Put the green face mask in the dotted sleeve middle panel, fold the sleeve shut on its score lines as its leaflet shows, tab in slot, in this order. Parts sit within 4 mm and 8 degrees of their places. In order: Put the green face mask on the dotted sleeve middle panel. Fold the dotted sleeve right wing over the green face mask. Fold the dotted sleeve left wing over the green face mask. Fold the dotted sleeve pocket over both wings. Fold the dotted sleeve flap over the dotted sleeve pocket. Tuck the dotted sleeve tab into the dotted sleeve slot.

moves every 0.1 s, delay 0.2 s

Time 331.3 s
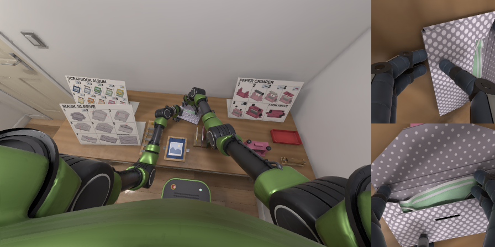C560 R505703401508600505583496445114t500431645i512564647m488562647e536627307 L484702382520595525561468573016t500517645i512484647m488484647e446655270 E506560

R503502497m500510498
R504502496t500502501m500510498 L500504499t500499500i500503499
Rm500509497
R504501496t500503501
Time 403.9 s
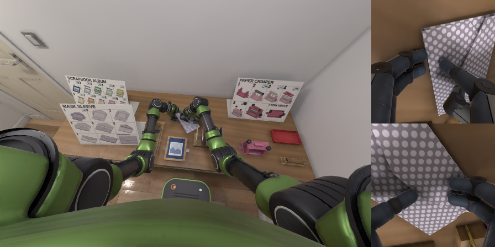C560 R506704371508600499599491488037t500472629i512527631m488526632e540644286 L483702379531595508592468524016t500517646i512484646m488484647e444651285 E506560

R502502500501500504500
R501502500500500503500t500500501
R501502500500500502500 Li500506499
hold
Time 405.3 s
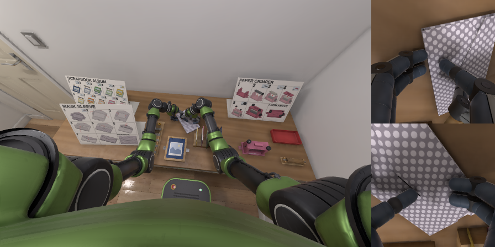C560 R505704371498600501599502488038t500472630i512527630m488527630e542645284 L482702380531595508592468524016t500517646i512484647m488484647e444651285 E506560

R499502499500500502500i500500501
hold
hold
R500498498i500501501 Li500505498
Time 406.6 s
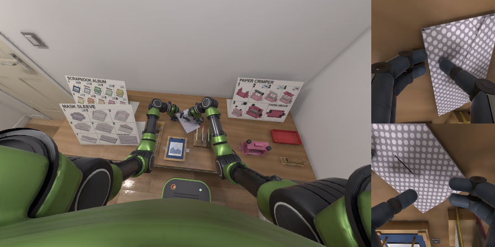C560 R510694365493600501599507488038t500472629i512527631m488527631e545648278 L482702379531595508592468524016t500517645i512484646m488484647e444651284 E506560

Lt500495499
R501499499
Lt500495500
hold
hold
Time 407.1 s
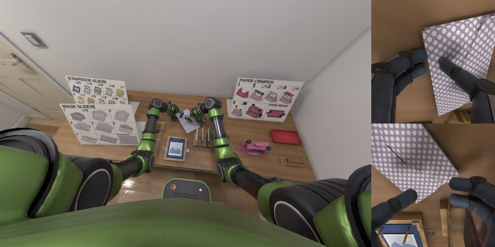C560 R512691362493600501599507488038t500472629i512527631m488527631e547650275 L482702379531595508592468524016t500517645i512484646m488484647e444651284 E506560

R504506496498499500500
R508512493496498500500 Li500505499
R512518490495498500500
R513519489494497500500
R513520489494497500500
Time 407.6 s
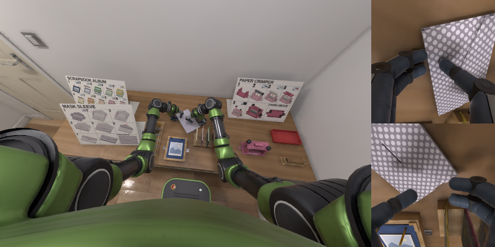C560 R514693361493600498599507489038t500472629i512527631m488527631e547650275 L482702379531595508592468524016t500517646i512484647m488484647e444651284 E506560

R513519489494497500500 Lt500496499
R511519490495498499500
R510518491496498499500
R506515494
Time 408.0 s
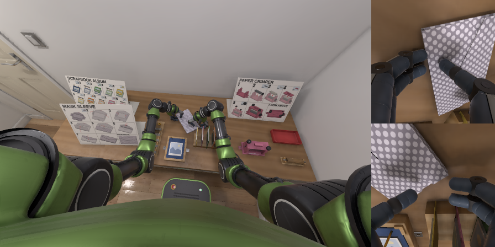C560 R518700357493599492599506492038t500472629i512527631m488527631e548650275 L482702379531595508592468524016t500517646i512484647m488484647e444651284 E506560

R504511497498499500500
R501507499
R501504499
R500503499 Li500505498
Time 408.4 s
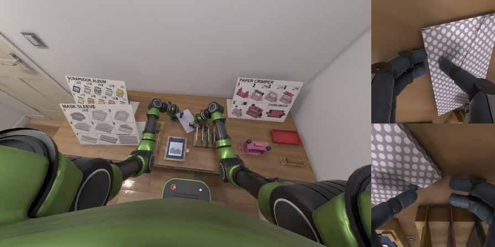C560 R520704356494599488600505493038t500472629i512527631m488527631e549650275 L482702379531595508592468524016t500517646i512484647m488484647e444651284 E506560

Lt500496498
hold
hold
Rt500499501 Lt500496499
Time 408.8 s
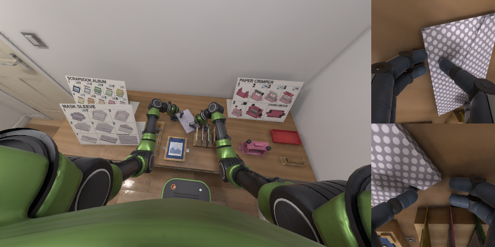C560 R520705356494599488600506493037t500473629i512527631m488527631e549650275 L482702379531595508592468524016t500517645i512484646m488484647e444651285 E506560

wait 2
R501501498t500499502
R501501497
hold
R501502496 Li500504499
R502502496 Lt500496500
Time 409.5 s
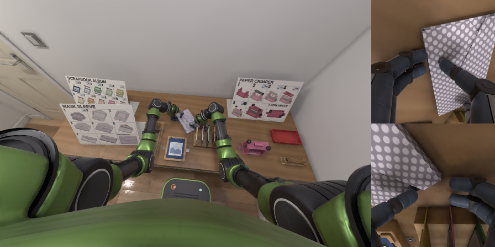C560 R520705356494599488600506493037t500473630i512527631m488527631e549650275 L482702379531595508592468524016t500517645i512484646m488484647e444651285 E506560

R502502496t500498501
R502502496
R501502496
Lt500496499
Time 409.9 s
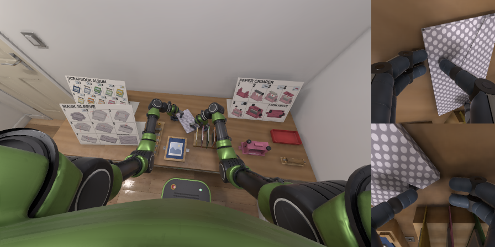C560 R521705355493599488600506493038t500472630i512527631m488527631e549650274 L482702379531595508592468524016t500517646i512484646m488484647e444651284 E506560

hold
Rt500500501
hold
Rt500501500
hold
R501503497
hold
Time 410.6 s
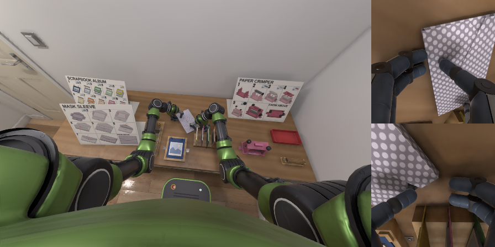C560 R521705355493599488600506493038t500471630i512527631m488527631e549651274 L482702379531595508592468524016t500517646i512484647m488484647e444651285 E506560

R501503497
R501503497
R502503496
hold
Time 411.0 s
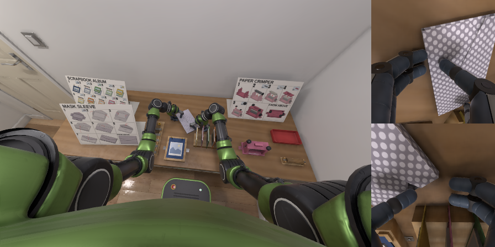C560 R521705355493599488600506493038t500471629i512527631m488527631e549651274 L482702379531595508592468524016t500517646i512484647m488484647e444651285 E506560

hold
hold
Li500504499
Rt500501501
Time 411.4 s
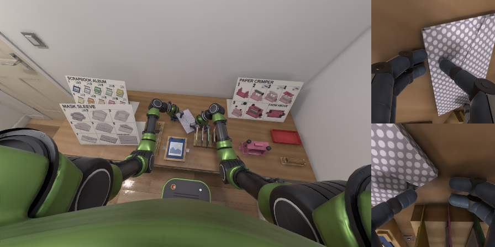C560 R521705354493599488600506493038t500472629i512527631m488527631e549651273 L482702379531595508592468524016t500517646i512484647m488484647e444651285 E506560

hold
hold
hold
hold
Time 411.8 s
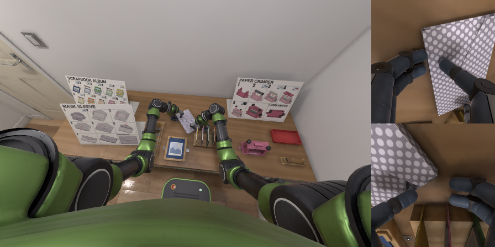C560 R521705354493599488600506493038t500472629i512527631m488527631e549651273 L482702380531595508592468524016t500517646i512484647m488484647e444651285 E506560

hold
hold
hold
R500502500
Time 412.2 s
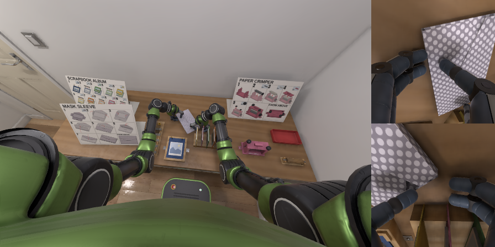C560 R521705354493599488600506493037t500472629i512527631m488527631e549651273 L482702380531595508592468524016t500517646i512484647m488484647e444651285 E506560

R500501500
R500500501t500500501
R500499501
R500498500
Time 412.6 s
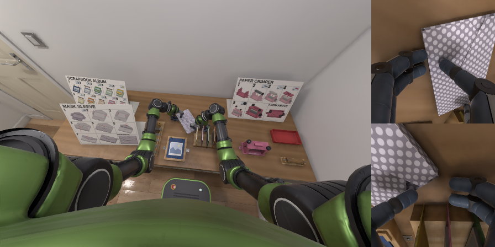C560 R521705354493599488600506493037t500473629i512527631m488527631e549651273 L482702380531595508592468524016t500517646i512484647m488484647e444651285 E506560

R501497498t500499500
R502496496
R503496494
hold
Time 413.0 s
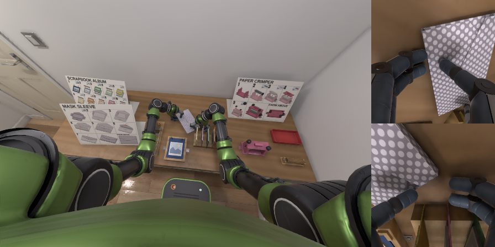C560 R521705354494599488600506493037t500472630i512527631m488527631e549651273 L482702379531595508592468524016t500517646i512484647m488484647e444651285 E506560

hold
hold
hold
R502502501500493500500
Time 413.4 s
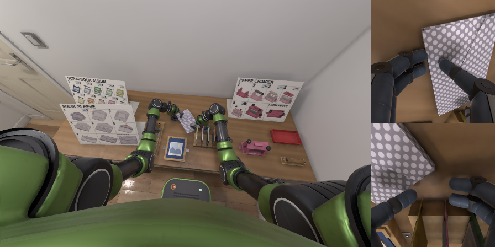C560 R522704353494599488600505493038t500471630i512527631m488527631e549651272 L482702379531595508592468524016t500517646i512484647m488484647e444651285 E506560

R504503503500488500500
R504504503500488500500
R502505502
hold
R500502501
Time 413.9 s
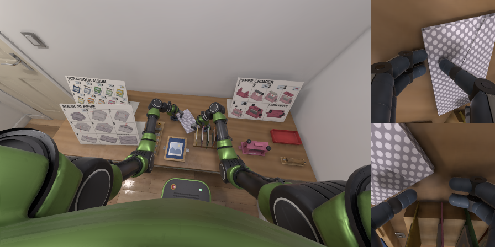C560 R523705353495599487600505502038t500471630i512527631m488527631e549650275 L482702379531595508592468524016t500517646i512484647m488484647e444651285 E506560

R499500501
R499500502t500501500
R499500502
R499500502
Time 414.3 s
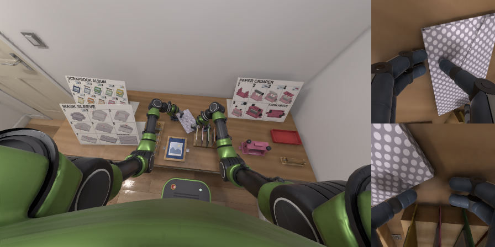C560 R523706354495599487600505505038t500472630i512527631m488527631e549650276 L482702379531595508592468524016t500517646i512484647m488484647e444651284 E506560

hold
hold
hold
Rt500500499
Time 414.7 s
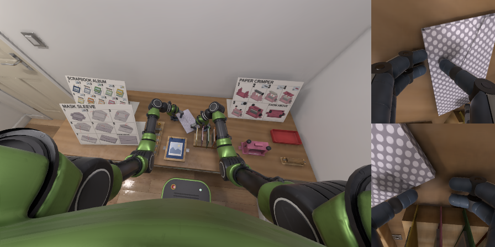C560 R522706354495599487600505505037t500472630i512527631m488527631e549650276 L482702380531595508592468524016t500517646i512484647m488484647e444651285 E506560

hold
hold
R500499500t500499500
R500499499
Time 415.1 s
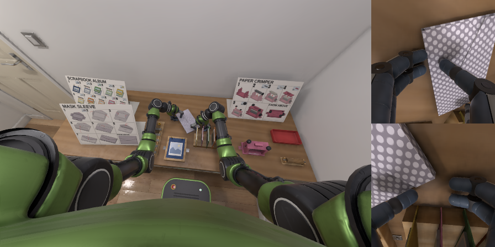C560 R522706354495599487600505505037t500473629i512527631m488527631e549650276 L482702379531595508592468524016t500517646i512484647m488484647e444651285 E506560

R501498498
R501495497
R501491497
R497488499
R491488501501501498500
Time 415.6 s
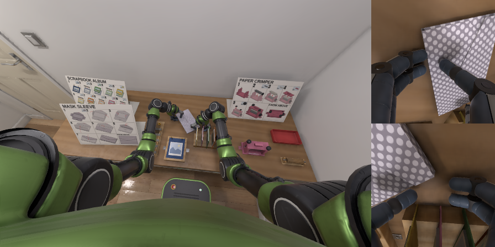C560 R523705354495599487600505505038t500472629i512527631m488527631e549650276 L482702379531595508592468524016t500517646i512484647m488484647e444651284 E506560

R483490504502502497500
R475494506503504495500
R470497507503505494500
R468499507503505493500
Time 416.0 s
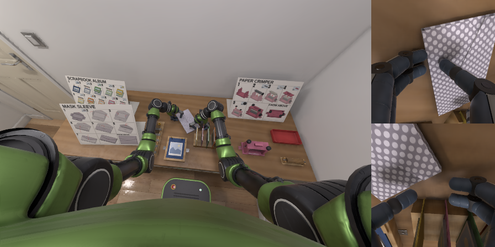C560 R519701355497599489600503504038t500472629i512527631m488527631e548650276 L482702379531595508592468524016t500517646i512484647m488484647e444651284 E506560

R469500507503504494500
R473502506503504495500
R479505504502503496500
R488507502
